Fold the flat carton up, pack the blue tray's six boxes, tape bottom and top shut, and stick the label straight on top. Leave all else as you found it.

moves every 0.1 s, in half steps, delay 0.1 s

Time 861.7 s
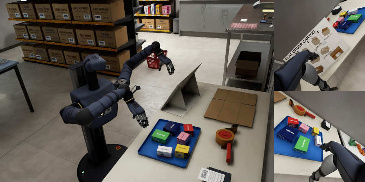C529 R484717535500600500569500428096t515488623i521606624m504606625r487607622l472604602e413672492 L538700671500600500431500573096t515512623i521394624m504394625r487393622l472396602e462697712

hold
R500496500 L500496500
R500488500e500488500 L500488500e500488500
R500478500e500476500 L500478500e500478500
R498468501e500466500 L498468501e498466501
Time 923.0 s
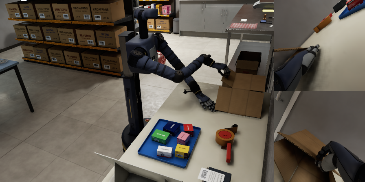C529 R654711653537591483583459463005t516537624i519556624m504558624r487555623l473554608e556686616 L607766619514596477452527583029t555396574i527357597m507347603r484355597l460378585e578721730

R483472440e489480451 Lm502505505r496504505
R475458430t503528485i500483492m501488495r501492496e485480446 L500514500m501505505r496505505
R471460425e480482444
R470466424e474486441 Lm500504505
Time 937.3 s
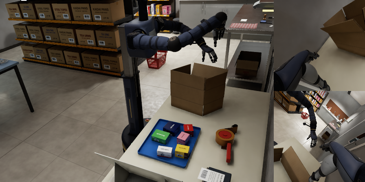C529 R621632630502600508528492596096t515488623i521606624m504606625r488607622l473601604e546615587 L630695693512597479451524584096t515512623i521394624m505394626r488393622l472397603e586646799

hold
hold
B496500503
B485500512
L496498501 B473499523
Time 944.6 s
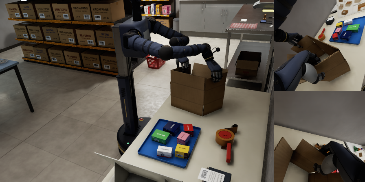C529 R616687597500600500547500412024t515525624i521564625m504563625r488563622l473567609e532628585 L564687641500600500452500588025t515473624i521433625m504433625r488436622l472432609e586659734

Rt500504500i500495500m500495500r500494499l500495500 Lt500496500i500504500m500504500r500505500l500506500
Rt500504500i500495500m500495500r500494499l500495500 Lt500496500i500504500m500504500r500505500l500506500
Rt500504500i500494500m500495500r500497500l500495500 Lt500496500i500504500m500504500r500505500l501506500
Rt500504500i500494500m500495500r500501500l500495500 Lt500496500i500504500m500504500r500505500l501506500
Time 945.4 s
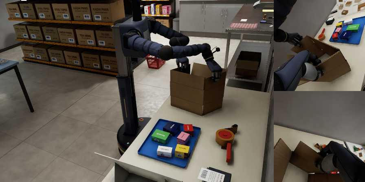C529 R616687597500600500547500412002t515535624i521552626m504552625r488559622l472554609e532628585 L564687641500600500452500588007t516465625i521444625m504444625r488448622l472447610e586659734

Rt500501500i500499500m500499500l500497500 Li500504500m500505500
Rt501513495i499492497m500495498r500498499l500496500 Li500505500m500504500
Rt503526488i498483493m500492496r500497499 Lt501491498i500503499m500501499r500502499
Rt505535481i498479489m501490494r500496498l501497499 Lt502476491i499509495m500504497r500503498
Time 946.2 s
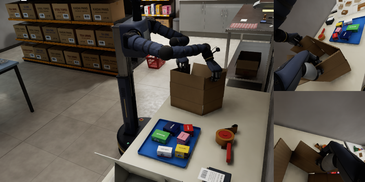C529 R616687597500600500547500412000t515539623i521551625m504551625r488554620l472551610e532628585 L564687641500600500453500588000t516462624i524450624m504449624r488449622l472449610e586659734

L500498500
Ll501502499
R500500500 L500498500
hold
L500498500
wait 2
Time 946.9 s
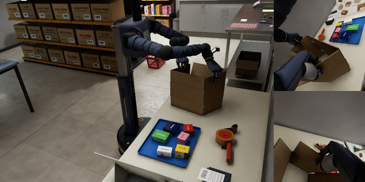C529 R616687597500600500548500412000t516538623i522550626m506551625r488553620l472551610e531628585 L564687641500600500453500588000t516462624i522449624m505449624r488449621l473449609e586659734

R506482500500492500500r500499500l502496498 L500482494499490498500
R513468500500480500500e495478493 L503466484499478498500e500480466
R518472498500472500500 L504472475500470500500
R520488497500468500500 L503486473500466500500
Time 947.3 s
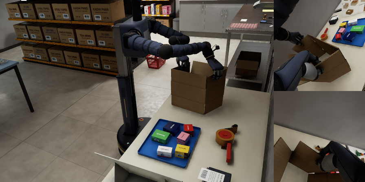C529 R618683597500600500557500417000t516538623i522551626m506551625r488553620l473551609e531626584 L565683639500600500444500583000t516462624i522450624m505449624r488449621l473449609e586657730

R520498497500468500500 L505496473500464500500
R520500497500468500500 L506500475499464498500
R521506499500466500500 L504506475501464497500e486486454
R519510500499468498500 L502512476501466497500m500508496r501506497l502502499e491474458
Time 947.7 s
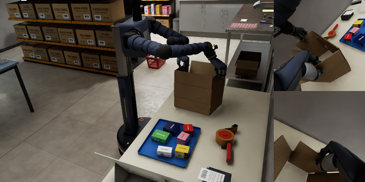C529 R624683597499600500578500437000t516538623i522551626m506551625r488553620l473550609e529625583 L566683632500600500423500564000t516462624i522450624m505449624r487449621l472449609e582656718

R511520500501478497500 L502520482499476498500e499474475
R504528499500490500500 L502526493500488500500e505480490
R501520502 L500518500500494500500e506488498
R501506504500500500500 L501506502
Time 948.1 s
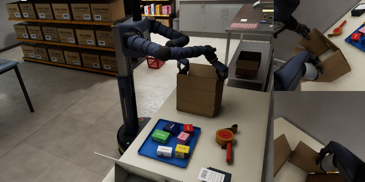C529 R625687596500600500584500446000t516538623i522550626m506551625r488553620l472551609e529628582 L566687630500600500416500555000t516462624i522450624m505449624r487449621l473449609e582651715

hold
hold
Rt503525489i497484492m499492496r500499500l502498499 L499500498500500500500t503473488i497513494m500506497r501505498l501501499
Rt501509497i499494498m500497499l501499500 Lt501490497i499504498m500502499r500502499l501500500
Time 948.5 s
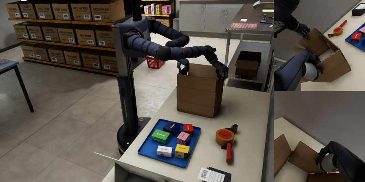C529 R625687597500600500584500446000t516538624i523550626m505551625r488553620l473551609e529628582 L566687630500600500416500555000t515462624i521449624m504449624r488449622l473449609e582651715

Rt500499500i499501500m501501500r500501500l500501500 Lt500501500i502499500m500499500r500499500l500499500
Rt500498500i499502500m501502500r500503500l499502500 Lt501502500i503498500m500498500r500498500l500498500
Rt500498500i500506501m500503500r500504500l499503500 Lt500503500i501497500m500497500r500496500l500496500
Rt500497499i500505500m500504500r500505500l500505500 L500498500t500503500i501496500m500496500r500495500l500495500
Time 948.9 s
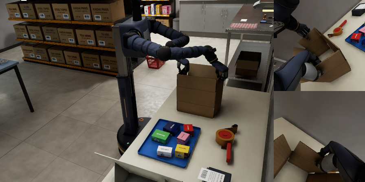C529 R625687597500600500584500446002t516535624i522553626m506553625r488554620l473552609e529628582 L566687630500600500416500554003t516465624i522448624m504447624r487447622l473447609e582651715

Rt499489500i500514500m500513500r500513501l500515500 Lt500511500i500487501m500487501r500485500l499486500
R500498500t499482500i499519499m499518500r500519501l499521500 Lt500518500i499481501m500481501r500483500l499478500
Rt499476501i499522500m499519501r500522501l499524500 Lt500523500i499478501m500480501r500480500l499477501
Rt500474500i499526499m499527500r500525501l498526498 Lt500525500i499473500m500473500r500478501l500476499
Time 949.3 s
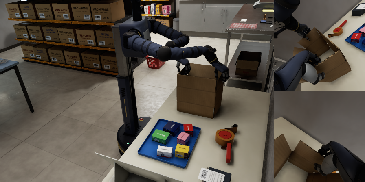C529 R625687597500600500584500446033t515521624i522570626m505569625r488572621l472571610e529628582 L566687630500600500416500554034t515480625i522431625m504431626r487431622l472428610e582651714

Rt500474500i500526500m499522501r500522501l501521496 Lt500524500i499472500m500477501r500473500l500479496
Rt500480498i500524498m499526499r500523500l501516495 Lt500518499i499478499m500474499r501479500l501484494
Rt500488498l501511495 Lt500512498r500486499l500488494
Rm500510499r500508499l500508496 Li500494499r500491499l500493496
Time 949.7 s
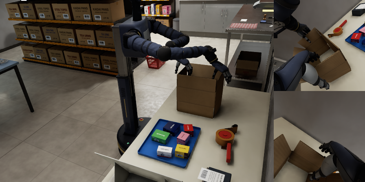C529 R625687597500600500584500446096t515490623i521605624m504603626r488605622l472600605e529628582 L566687630500600500416500554096t515509624i521397625m504396626r488399622l473402605e582651714

Ri500501500 Ll499494497
hold
Lr500499500
hold
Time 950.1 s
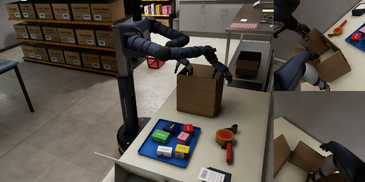C529 R625687597500600500584500446096t515487623i521606624m504606625r488607622l472604602e529628582 L566687630500600500416500554096t515512623i521396625m504394625r487393622l472396602e582651714

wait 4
R500496500 L500496500
R500476500 L500478500e507476495
R500456500 L500456500e514450493
R498446501 L498446501e516438490
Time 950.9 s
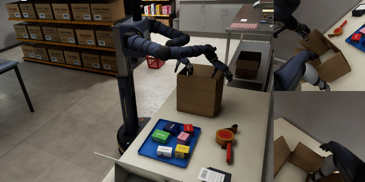C529 R626682596500600500584500445096t515487623i521606624m504606625r488607622l472604602e529625582 L566682629500600500416500554096t515512623i521396625m504394625r487393622l472396602e584646714

R498446501 L499444503e514436491
R500444500 L501444502e512434493
R500448500 L500450500e512436498
R500468500 L500470500
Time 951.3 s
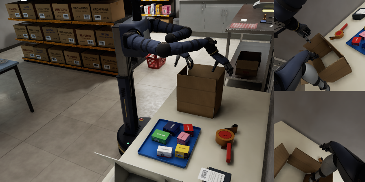C529 R625671597500600500584500446096t515487623i521606624m504606625r488607622l472604602e528620582 L566671630500600500416501554096t515512623i521396625m504393625r487393622l472396602e587632712

L500488500
L500498500
R500500500
hold
